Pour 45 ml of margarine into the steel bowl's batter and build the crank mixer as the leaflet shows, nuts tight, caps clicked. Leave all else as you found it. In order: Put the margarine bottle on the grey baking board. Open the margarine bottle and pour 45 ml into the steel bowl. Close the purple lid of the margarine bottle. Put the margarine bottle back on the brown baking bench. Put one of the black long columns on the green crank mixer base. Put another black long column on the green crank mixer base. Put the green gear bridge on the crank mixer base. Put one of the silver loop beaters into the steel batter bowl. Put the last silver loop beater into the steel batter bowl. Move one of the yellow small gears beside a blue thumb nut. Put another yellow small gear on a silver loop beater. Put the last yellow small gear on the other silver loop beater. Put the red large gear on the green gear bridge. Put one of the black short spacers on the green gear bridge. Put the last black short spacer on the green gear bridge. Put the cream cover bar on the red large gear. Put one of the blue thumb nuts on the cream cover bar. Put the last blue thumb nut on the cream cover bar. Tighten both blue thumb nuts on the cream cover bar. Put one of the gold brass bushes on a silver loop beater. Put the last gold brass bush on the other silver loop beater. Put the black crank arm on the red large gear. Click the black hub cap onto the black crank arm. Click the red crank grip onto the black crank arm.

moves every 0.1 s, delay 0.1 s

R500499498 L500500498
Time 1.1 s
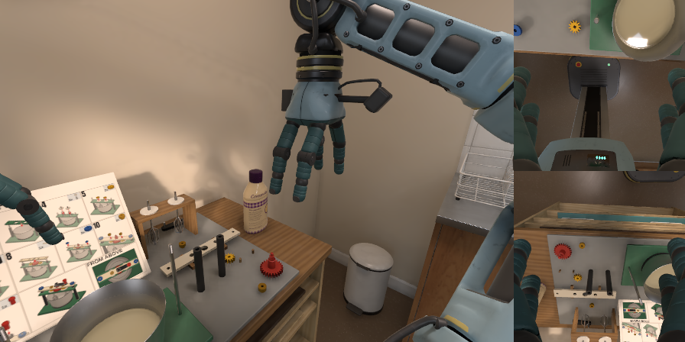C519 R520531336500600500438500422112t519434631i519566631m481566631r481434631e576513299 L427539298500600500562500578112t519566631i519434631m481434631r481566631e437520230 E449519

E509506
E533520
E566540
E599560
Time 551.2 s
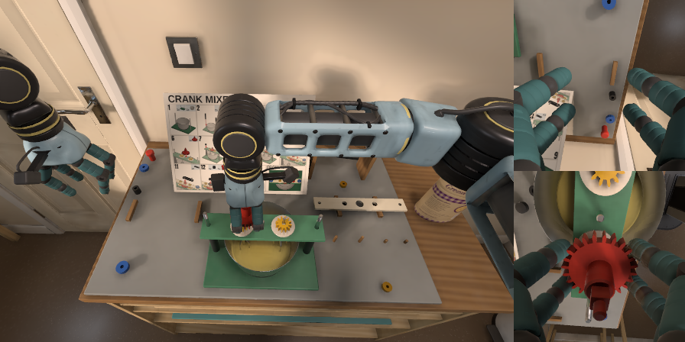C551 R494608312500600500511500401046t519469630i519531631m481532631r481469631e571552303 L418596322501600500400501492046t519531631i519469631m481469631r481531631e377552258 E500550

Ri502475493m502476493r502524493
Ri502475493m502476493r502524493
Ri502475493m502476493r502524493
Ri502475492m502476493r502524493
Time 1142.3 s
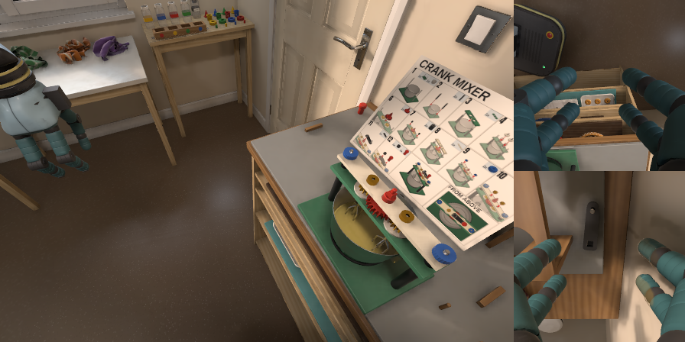C550 R684598291500600500590500544064t519460631i519541631m481541631r481460631e629551238 L420576320500600500465500594038t519527631i519473631m481473631r481527631e379547261 E500550

hold
hold
hold
hold
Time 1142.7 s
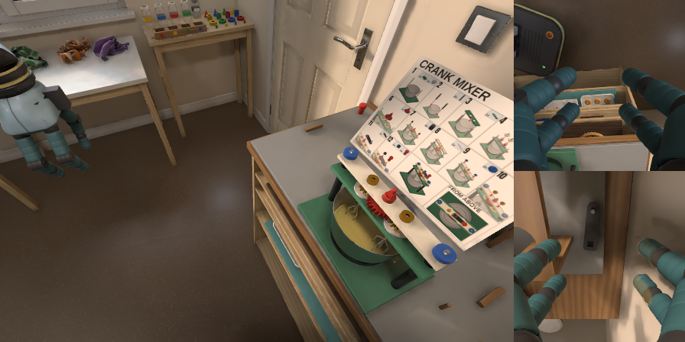C550 R684598291500600500590500544064t519460631i519541631m481541631r481460631e629551238 L420576321500600500465500594038t519527631i519473631m481473631r481527631e379547261 E500550

hold
hold
hold
hold
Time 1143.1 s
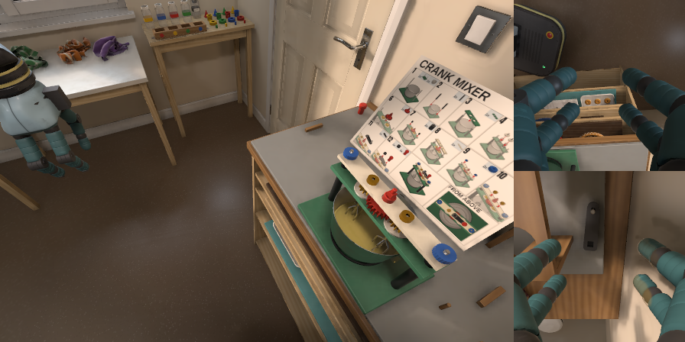C550 R684598291500600500590500544064t519460631i519541631m481541631r481460631e629551238 L420576320500600500465500594038t519527631i519473631m481473631r481527631e379547261 E500550

hold
hold
hold
hold
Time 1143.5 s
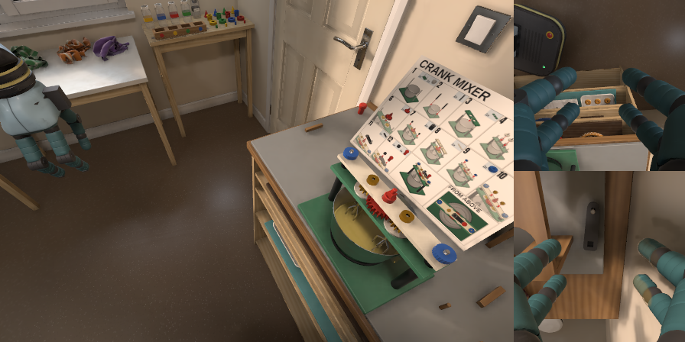C550 R684598291500600500590500544064t519460631i519541631m481541631r481460631e629551238 L420576320500600500465500594038t519527631i519473631m481473631r481527631e379547261 E500550

hold
hold
hold
hold
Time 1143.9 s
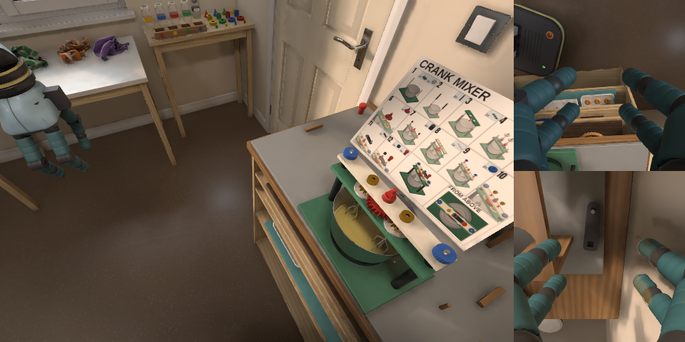C550 R684598291500600500590500544064t519460631i519541631m481541631r481460631e629551238 L420576320500600500465500594038t519527631i519473631m481473631r481527631e379547261 E500550

hold
hold
hold
hold
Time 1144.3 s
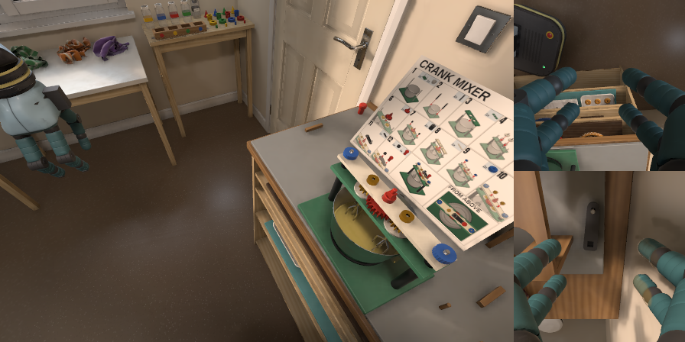C550 R684598291500600500590500544064t519460631i519541631m481541631r481460631e629551238 L420576320500600500465500594038t519527631i519473631m481473631r481527631e379547261 E500550

hold
hold
hold
hold
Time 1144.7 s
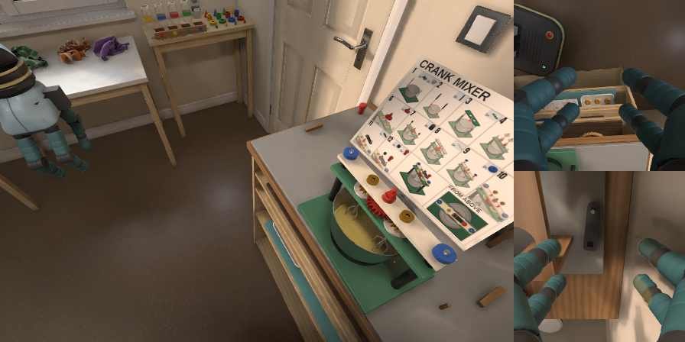C550 R684598291500600500590500544064t519460631i519541631m481541631r481460631e629551238 L420576320500600500465500594038t519527631i519473631m481473631r481527631e379547261 E500550

hold
hold
hold
hold
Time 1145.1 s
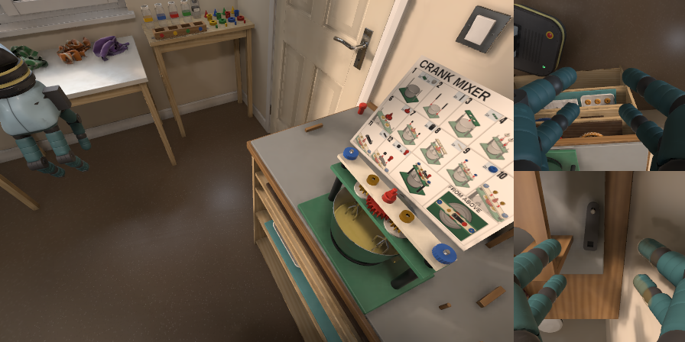C550 R684598291500600500590500544064t519460631i519541631m481541631r481460631e629551238 L420576320500600500465500594038t519527631i519473631m481473631r481527631e379547261 E500550

hold
hold
hold
hold
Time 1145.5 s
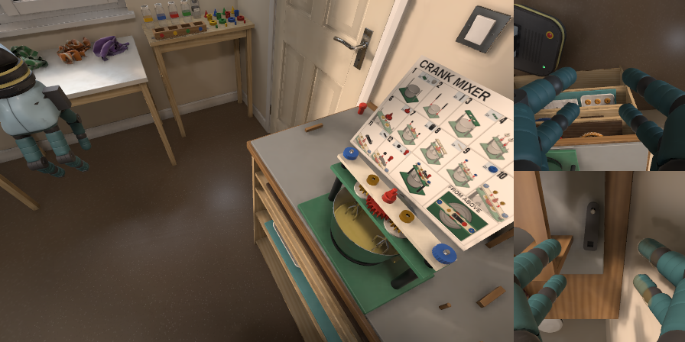C550 R684598291500600500590500544064t519460631i519541631m481541631r481460631e629551238 L420576320500600500465500594038t519527631i519473631m481473631r481527631e379547261 E500550

hold
hold
hold
hold
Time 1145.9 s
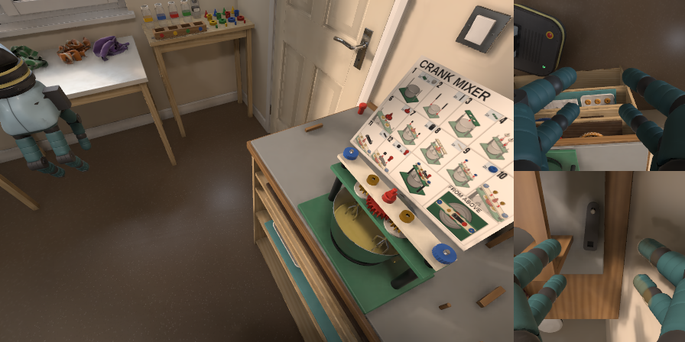C550 R684598291500600500590500544064t519460631i519541631m481541631r481460631e629551238 L420576320500600500465500594038t519527631i519473631m481473631r481527631e379547261 E500550

hold
hold
hold
hold
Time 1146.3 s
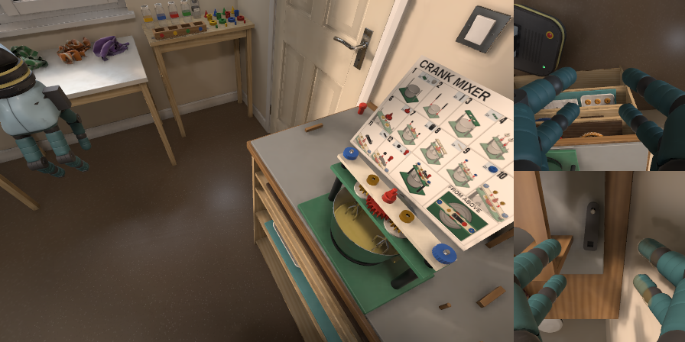C550 R684598291500600500590500544064t519460631i519541631m481541631r481460631e629551238 L420576320500600500465500594038t519527631i519473631m481473631r481527631e379547261 E500550

hold
hold
hold
hold
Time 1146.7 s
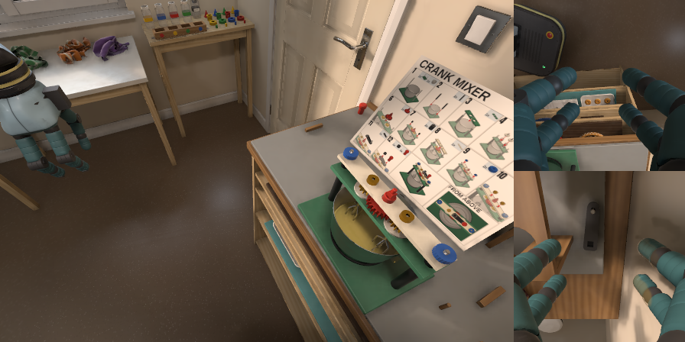C550 R684598291500600500590500544064t519460631i519541631m481541631r481460631e629551238 L420576320500600500465500594038t519527631i519473631m481473631r481527631e379547261 E500550

hold
hold
hold
hold
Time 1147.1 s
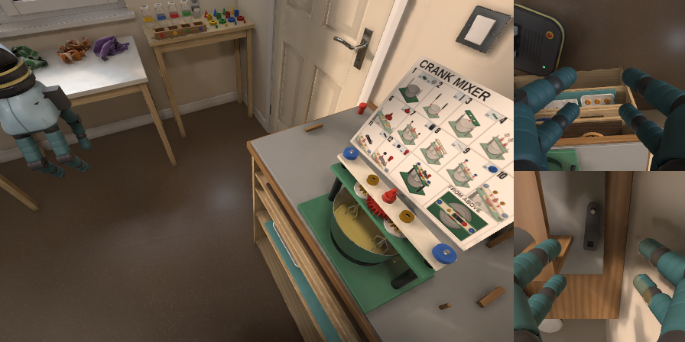C550 R684598291500600500590500544064t519460631i519541631m481541631r481460631e629551238 L420576320500600500465500594038t519527631i519473631m481473631r481527631e379547261 E500550

hold
hold
hold
hold
